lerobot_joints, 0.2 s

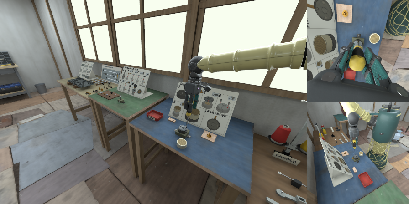R joints 139 34 47 98 -52 -77 2, 739 -185 223, 0 0 -100, -68 74 0, 31. Torso joints 494. Base. Camera 141 4 552, 89 4 -46, 5 -100 0
{"j1.pos": 139.0, "j2.pos": 34.4, "j3.pos": 47.0, "j4.pos": 98.4, "j5.pos": -52.3, "j6.pos": -77.0, "j7.pos": 1.6, "grip.pos": 28, "t1.pos": 493.6, "forward.pos": 0.0, "left.pos": 0.0, "turn_left.pos": 0.0}

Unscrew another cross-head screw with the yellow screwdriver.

{"j1.pos": 135.6, "j2.pos": 36.7, "j3.pos": 51.8, "j4.pos": 98.4, "j5.pos": -55.4, "j6.pos": -79.5, "j7.pos": -24.0, "grip.pos": 19, "t1.pos": 493.6, "forward.pos": 0.0, "left.pos": 0.0, "turn_left.pos": 0.0}
